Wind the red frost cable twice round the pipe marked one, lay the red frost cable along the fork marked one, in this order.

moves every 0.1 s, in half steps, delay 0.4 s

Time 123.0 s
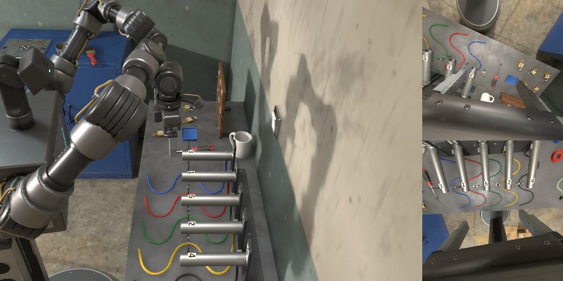C538 R481682479500600500522500402110e460615420 L461694563500600500479500598110e410625597

hold
R500496500 L500496500
R500490500e500490500 L500488500e500490500
R500478500e502478499 L500478500e500478500
R499466498e502466499 L499466498e501466502
R498456499e500458500 L498458499e500458500
R498448501e494452502 L498448501e498452499
R500444500e493450504 L500444500e497450497
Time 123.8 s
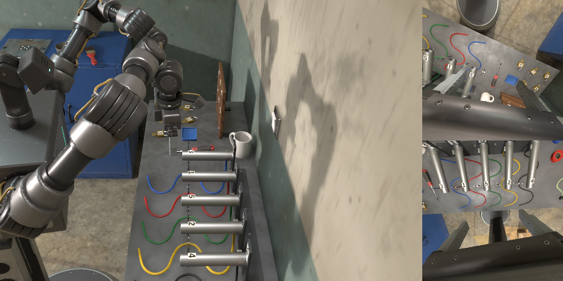C538 R482680479500600500522500402110e460613420 L462692563500600500479500598110e410622597

R500450500e496454501 L500450500e499454496
R500454500e498456501 L500454500e499456498
R500460500e502458499 L500460500e500458500
R500460500e502458499 L500458500e500458500
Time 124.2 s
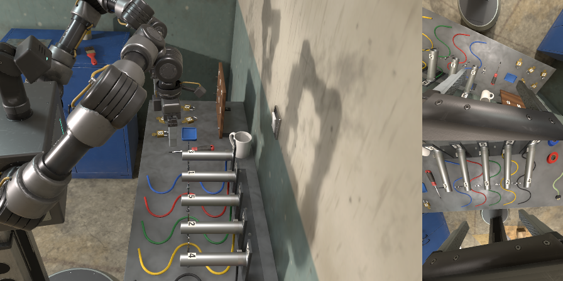C538 R481670479500600500522500402110e459604420 L461682563500600500478500598110e409613597

R500458500e502458499 L500458500e501458502
R500456500e500456500 L500456500e500456500
R500454500e498454501 L500456500e500456500
R500456500e500456500 L499456498e500456500
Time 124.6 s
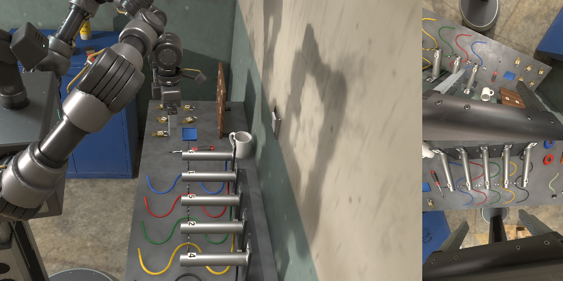C538 R481661479500600500522500402110e459595420 L461673563500600500479500598110e409604597

R499458498e500458500 L499456498e500458500
R499460498e501458498 L500460500e500458500
R500458500e502456499 L500458500e500456500
R500454500e500454500 L500456500e500454500
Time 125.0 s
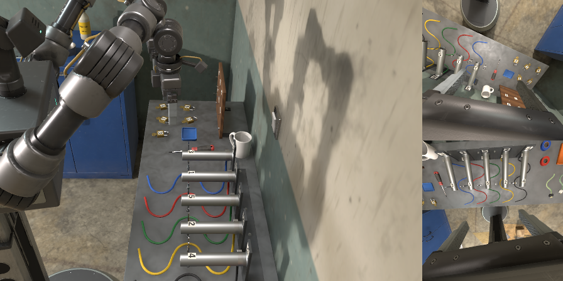C538 R481652479500600500522500402110e459586420 L461664563500600500479500598110e409595597

R500454500e500454500 L500454500e500456500
R500456500e500456500 L500454500e500456500
R500458500e502458499 L499456498e500458500
R500456500e500456500 L500456500e500456500
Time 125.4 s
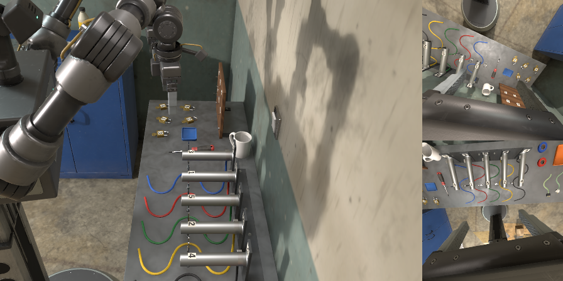C538 R482643479500600500522500402110e459577420 L461655563500600500479500598110e409587597

R499460498e504458499 L500462500e501458502
R500468500e507462496 L500468500e503462505
R500480500e507474496 L500480500e503474505
hold
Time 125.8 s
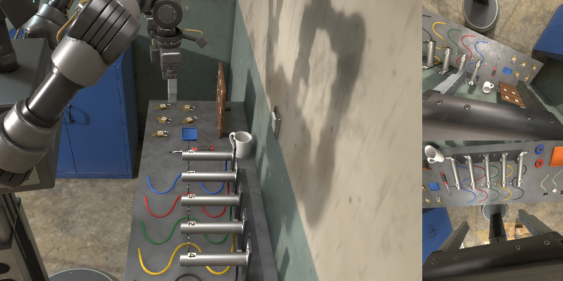C538 R482634479500600500522500402110e459568420 L461646563500600500479500598110e410578597

hold
hold
hold
R498498499 L498498499
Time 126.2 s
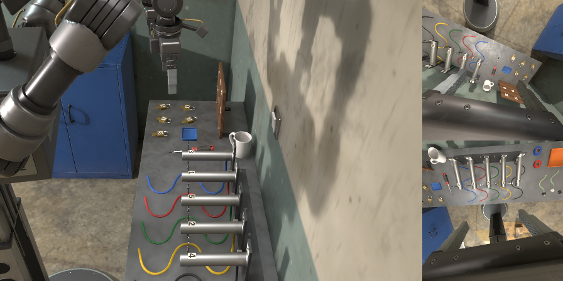C538 R481630479500600500522500402110e460563419 L461642563500600500479500598110e410572597

hold
B500500495
B500500483
B500500466
R503500495 L503498495 B500500450
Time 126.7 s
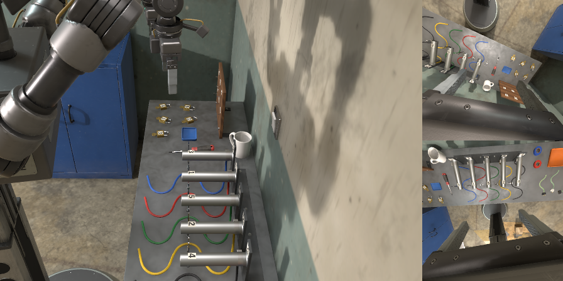C538 R481630479500600500522500402110e460563419 L461642563500600500479500598110e410572597

L504498491 B500500438
R501500489 B500500431
B500500430
B500500433
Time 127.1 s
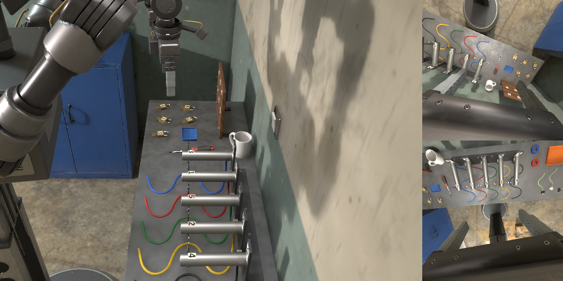C538 R481630473500600500515500401110e455563412 L467642558500600500485500599110e421572593

B500500440
B500500453
B500500468
R502500506 B500500485
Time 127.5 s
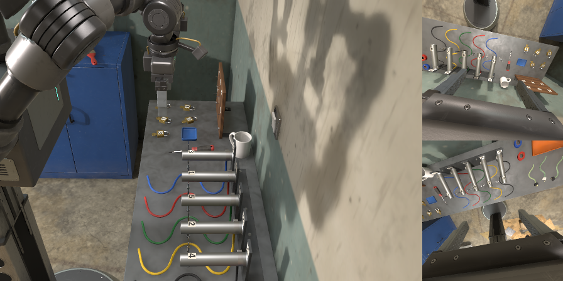C538 R480630448500600500496500400110e442563395 L483642534500600500505500600110e444572580

L500500506
hold
R499498504
hold
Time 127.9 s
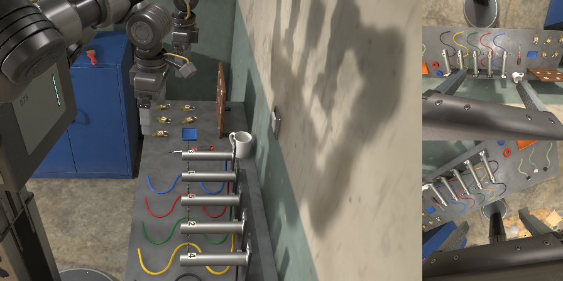C538 R476630435500600500483500401110e434563388 L489642520500600500517500599110e455572571

hold
hold
hold
L502504499500504500500
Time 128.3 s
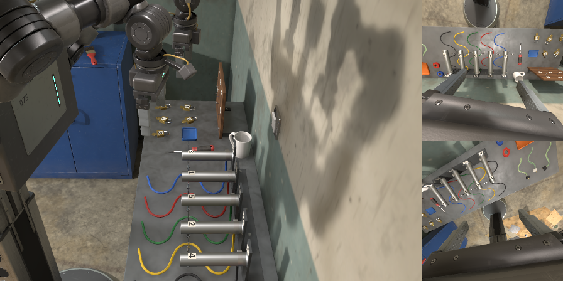C538 R476630436500600500483500401110e434563388 L489642521500600500517500599110e455572572

L504510501500510500500
L508518500502516499500
L512526497504524499500
L517534494504532501500
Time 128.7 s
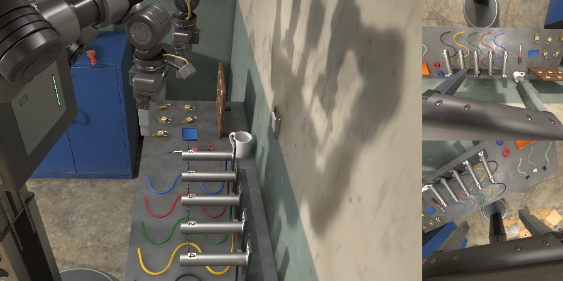C538 R476630435500600500483500401110e434563388 L489642521500600500517500599110e455572572

L518544491504540501500
L520552491504546501500e534528487
L521560493506552500500e537534484
L520568491506560500500e541538481
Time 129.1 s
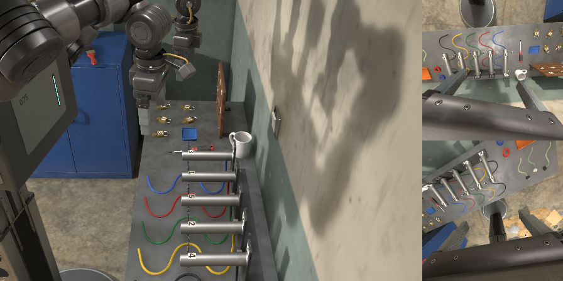C538 R476630436500600500483500401110e434563388 L491646521500600502530498595110e458574570

L520576489505566503500
L519582485505572505500
L517590485505576505500e543552476
L512594482505580505500e544558478
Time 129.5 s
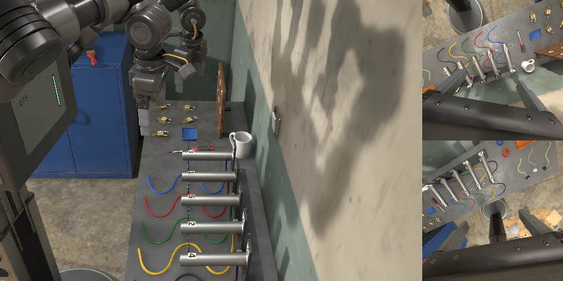C538 R476630435500600500483500401110e434563388 L495657519500600505560495580110e465581567

L508600482503584505500e544564478
L501604481504588507500e543568474
L495608481504590507500
L489612480502592508500
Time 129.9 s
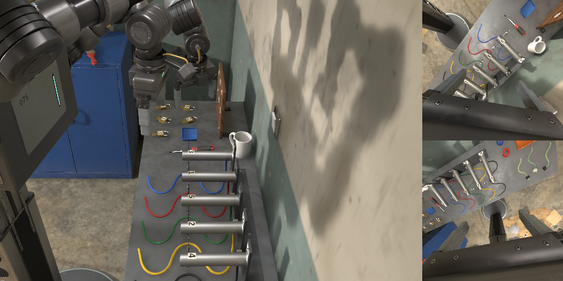C538 R476630435500600500483500401110e434563388 L499674516501600509592496540110e474591562

L484608477500590508500e531576477
L477608475500592508500e529584478
L469610475500592508500e526584479
L463606477498592509500e520584474
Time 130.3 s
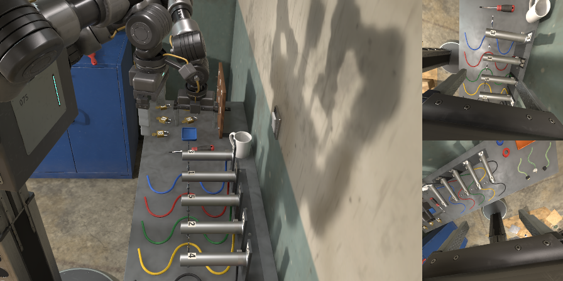C538 R477630435500600500483500401110e434563388 L499699512502599511596502471110e482604557

L459602478498588509500e516582481
L455596477498586507500e511586479
Re500502500 L451592478497582505500e508582482
L446584477495578505500e502576485
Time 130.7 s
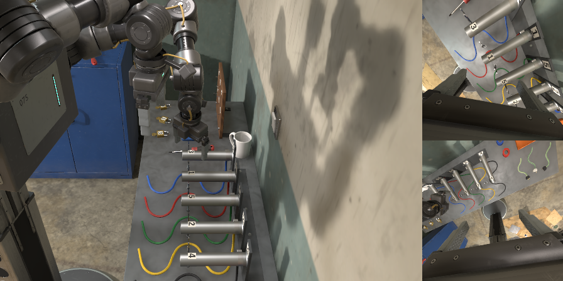C538 R477630435500600500483500401110e434563388 L494718507502599510566506425110e487621552

L445578479495572505500e500570484
L447570479495566505500e496570486
L447564481495564505500e495566487
L450554484495558503500e491560490
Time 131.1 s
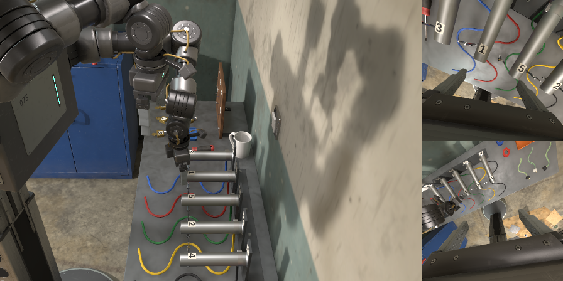C538 R477630435500600500483500401110e434563388 L485738502502600507511507401110e489638548

L453548485496550501500e492554492
L458542488496542501500
L464534489496536501500
L471526491496530501500
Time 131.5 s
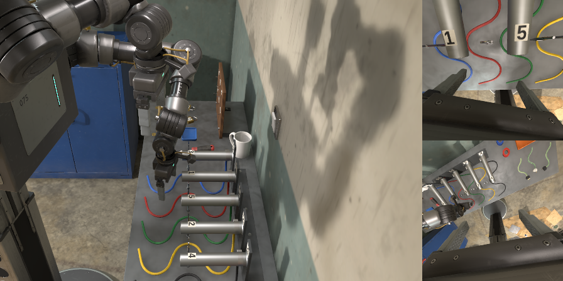C538 R477630435500600500483500401110e434563388 L474752498501600504465504406110e488651545

L475520492498524501500
L482514494498516501500e496518499
Le496512501
L496502501
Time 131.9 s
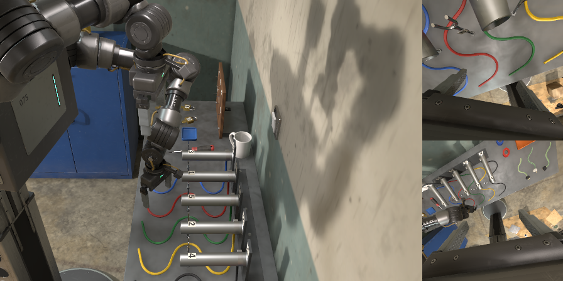C538 R476630435500600500483500401110e434563388 L466760496501600501440501420110e487659543

L498500501500500500500
hold
hold
L500518500501500502460
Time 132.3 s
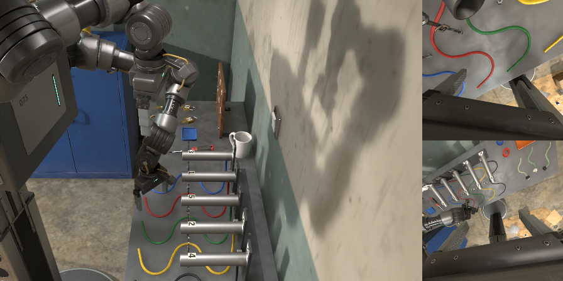C538 R476630435500600500483500401110e434563388 L463762495500600500432500426110e486661543

L498536501501500502460
L498546501500500500460
L498544501500502500460
L498544501500502500460
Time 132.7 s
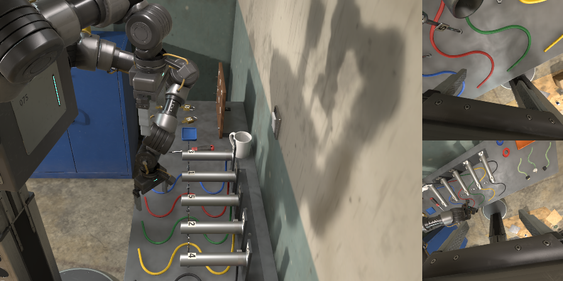C538 R476630435500600500483500401110e434563388 L463763495500600500432500426110e486662542

L498542501500500500460
L500542500500500500469
L501540502
L500526500
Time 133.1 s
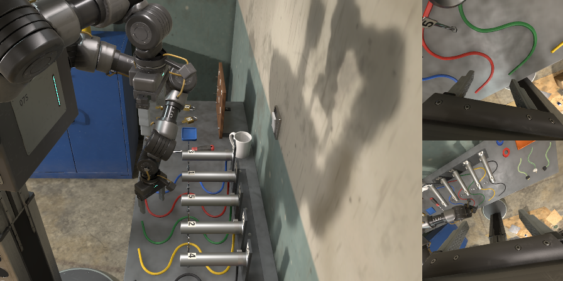C538 R476630435500600500483500401110e434563388 L463771495499600500432500427064e483669542

L500510500
hold
hold
hold
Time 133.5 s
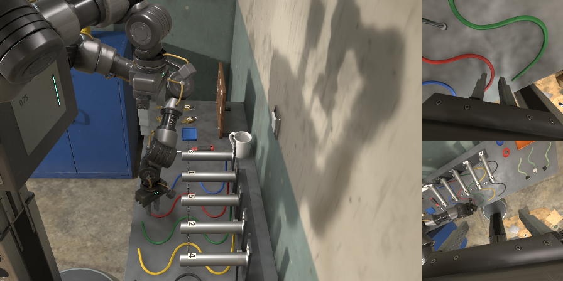C538 R476630435500600500483500401110e434563388 L463780495499600501432500427026e481674542

L500500500
L500504500499498498500
L500510500
L498512501498498499500
L500512500
L501512502
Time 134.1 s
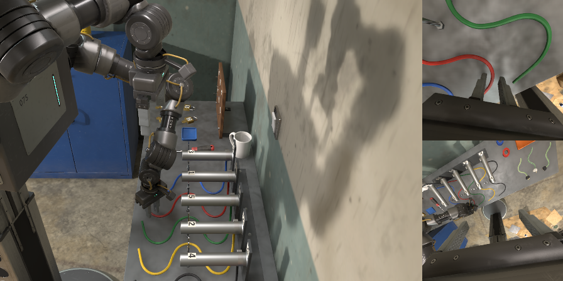C538 R476630435500600500483500401110e434563388 L463780495499600500432500427026e481674542

L500500500
hold
hold
hold
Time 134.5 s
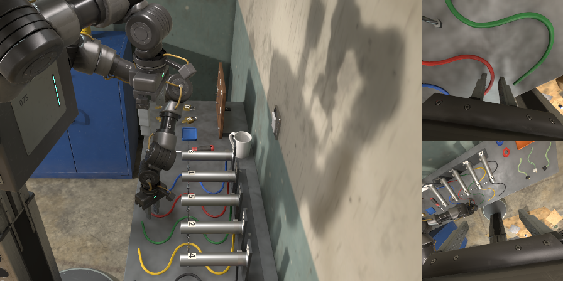C538 R476629435500600500483500401110e434563388 L463782495500600499432500426026e480676542

hold
hold
hold
L501498502500500500474
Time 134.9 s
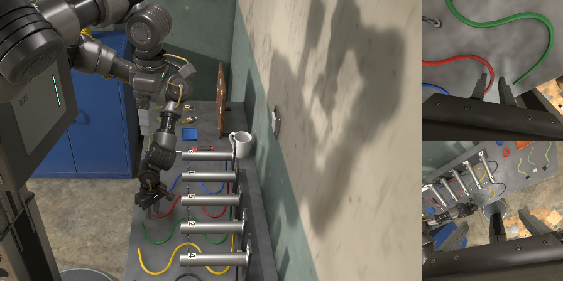C538 R477630435500600500483500401110e434563388 L462782495500600499433500426026e481676542

hold
hold
hold
hold
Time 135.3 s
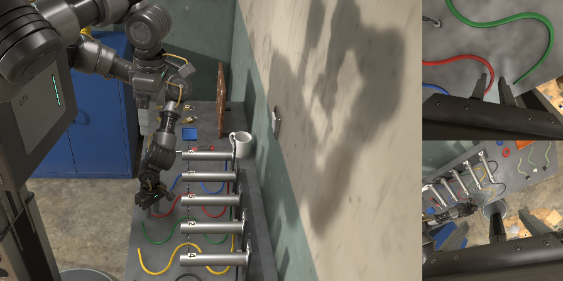C538 R476630435500600500483500401110e434563388 L462782495500600499433500426026e481676542

hold
hold
L502456516
L503412534
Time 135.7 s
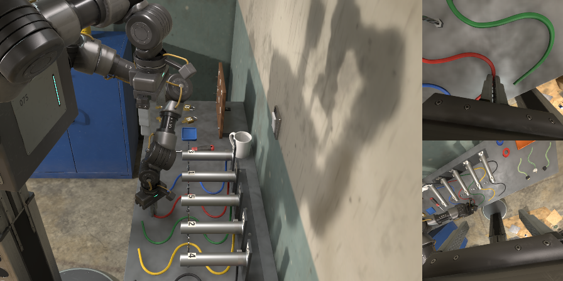C538 R476630435500600500483500401110e434563388 L463782495500600499433500426004e481675543

L508386539502500499500
L510384537
L515382527e524400527
L517380518
L521380511502496501500
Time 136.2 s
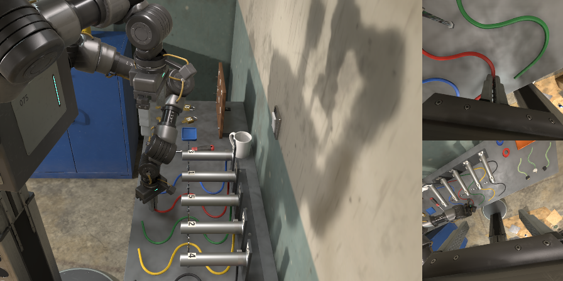C538 R477630435500600500483500401110e434563388 L463771499501600499433500426004e483666549

L525382508502494501500
L529384507501492502500
L531384508501492502500
L535386509500492500500e487398528
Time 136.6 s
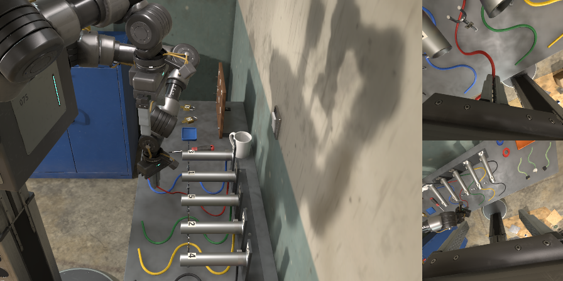C538 R476630435500600500483500401110e434563388 L466747504501600500433500426004e487646554

L539388508500492500500e480398528
L550392508500486500500e473394517
L560396507502478499500e472400518
L572402506500474500500e471418516
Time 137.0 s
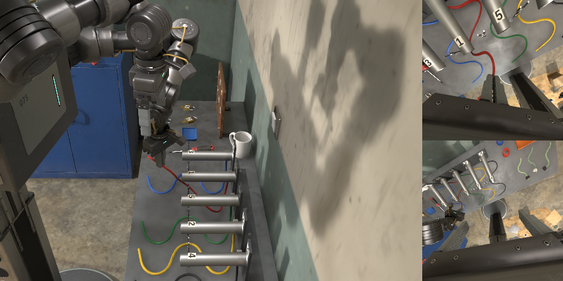C538 R476630435500600500483500401110e434563388 L472723506500600500437500422004e486626559

L578408507501472502500e474436513
L583412509500472500500e475432498
L586416513500472500500e477436491
L586420519499472498500e479446489
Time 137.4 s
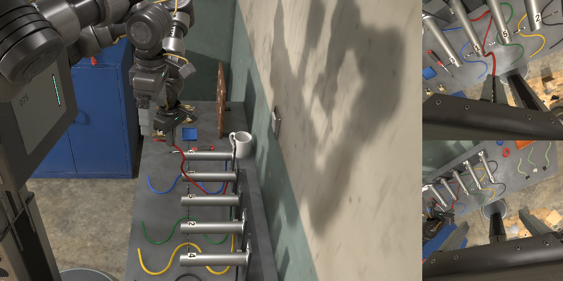C538 R476630435500600500483500401110e434563388 L483702508500600500446501416004e480607564

L583422526502470499500e478446485
L581424541501466498500e478450487
L574430555501466498500e481464497
L561452577499466498500e485486514
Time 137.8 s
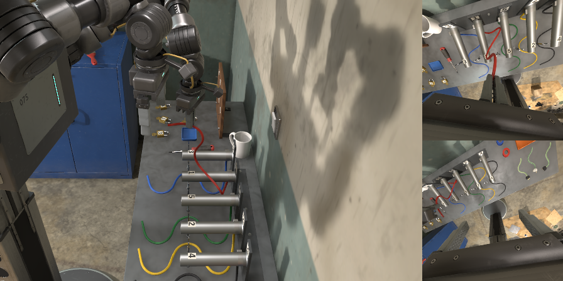C538 R477630436500600500483500401110e434563388 L500684510499600500464500407004e476594563

L547476593500466500500
L529510602500464500500
L511538596501466498500
L501572574502466499500
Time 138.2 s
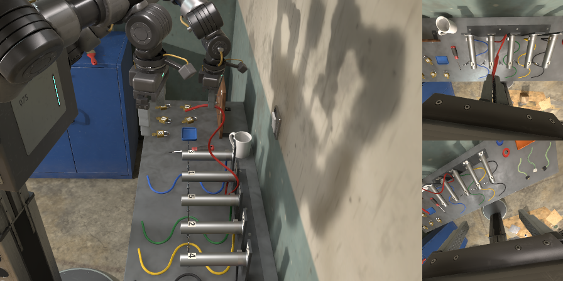C538 R476630435500600500483500401110e434563388 L515670519500600500486500401004e472587563

L496594542502466499500
L495612514500464500500
L493618496499464498500
L494620485499466498500
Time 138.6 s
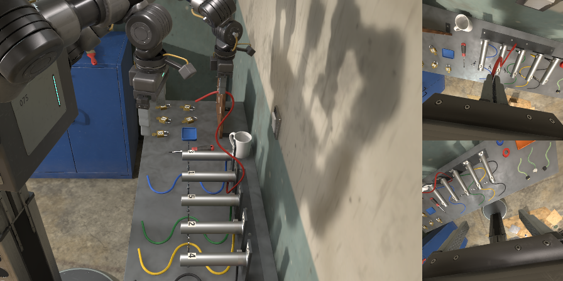C538 R477630436500600500483500401110e434563388 L520673539500600500510500401004e470593573

L494616477499470498500
L496610462500472500500
L498602445500474500500
L492596428500474500500
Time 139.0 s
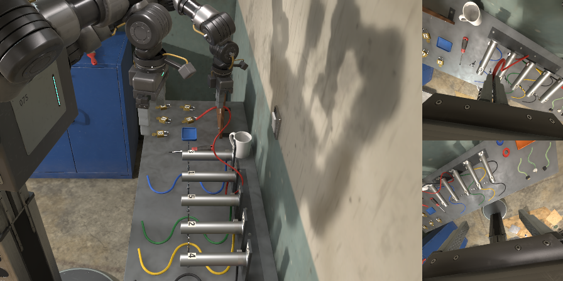C538 R477630435500600500483500401110e434563388 L519696541500600500534500406004e474608577

L478586421499474498500e530554449
L453568421499476498500
L426552430500476500500
L403542451500476500500
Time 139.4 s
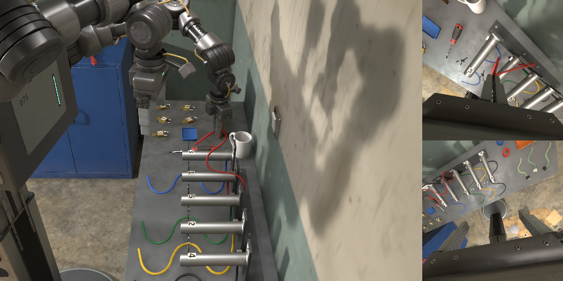C538 R476629436500600500483500401110e434563389 L519718533500600500552501415004e482622570

L391538468498474501500
L388536482498470501500
L389538487500468500500e500536500
L396542488500468500500e502538493
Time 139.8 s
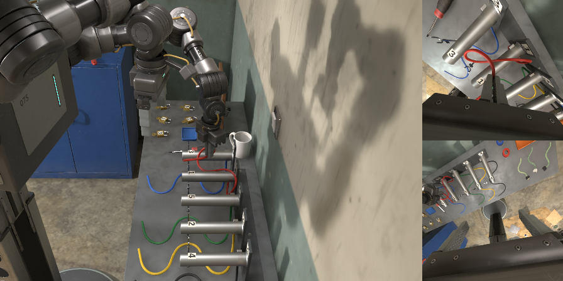C538 R477630435500600500483500401110e434563388 L508731518500600501566501425004e485630564

L403548486500466500500e504548484
L425556480501464502500e505560478
L452560473501464502500e506560466
L474554457498464501500e507550449
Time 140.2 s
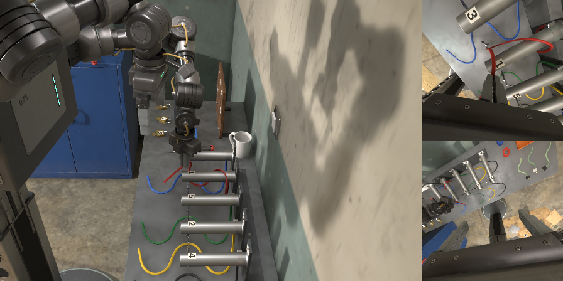C538 R476629436500600500483500401110e434563388 L486739514501600501580500440004e485638564

L488534447500466500500e510534444
L506490445500466500500e512502451
L520446451500466500500e514464465
L537416468499472498500e512434482
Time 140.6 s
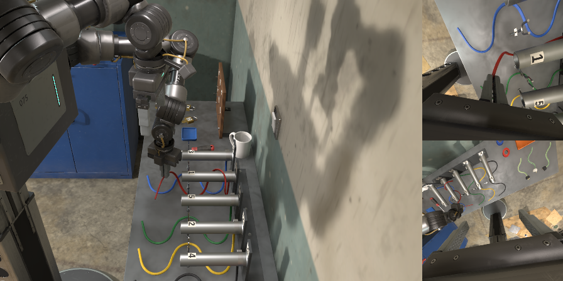C538 R476629435500600500483500401110e434563388 L472750509500600501593501462004e486649557

L547406482500480500500e508420500
L561406497500488500500e503420512
L576410505e497414513
L587418508500510500500e494422516
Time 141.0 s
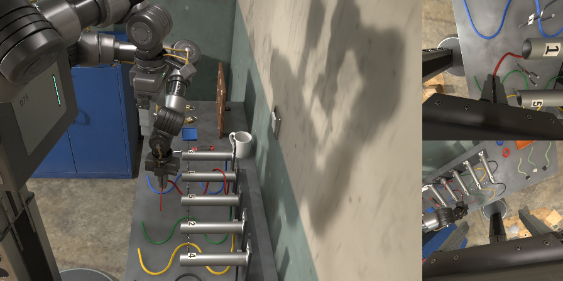C538 R477630435500600500483500401110e434563388 L475744499500600500599500487004e488644549

L596426510500524500500e492436510
L598434512500532500500e493446504
L597444514500532500500
L565466510500522500500
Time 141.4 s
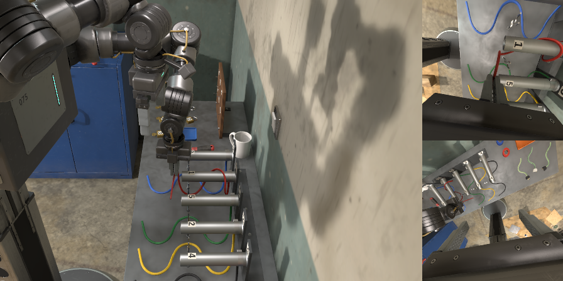C538 R476630436500600500483500401110e434563388 L487727499500600500600500492004e488628552

L526486504
hold
hold
hold
